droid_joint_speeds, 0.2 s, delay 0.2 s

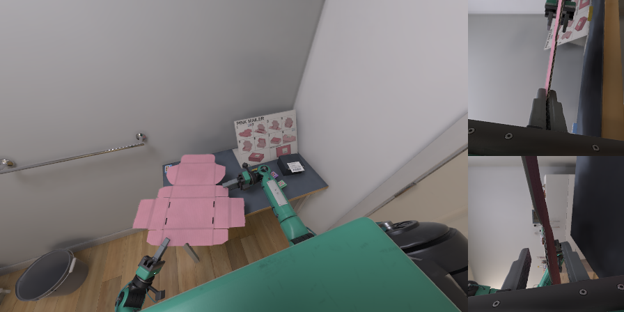R joints 13 9 1 76 -85 94 -11, 542 -126 904, -2 100 -6, 17 -6 -98, 43. L joints -23 6 3 91 -50 62 -44, 405 169 852, 66 -70 27, 28 -10 -95, 2. Torso joints 764. Base. Camera 130 -27 1557, 66 -23 -72, -33 -94 0

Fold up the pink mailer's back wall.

[-0.02, -0.15, -0.10, 0.01, -0.11, -0.14, -0.02, 1.00, 0.01, -0.01, 0.01, -0.02, 0.01, 0.02, -0.03, 1.00, 0.003, 0.000, 0.000, 0.00]
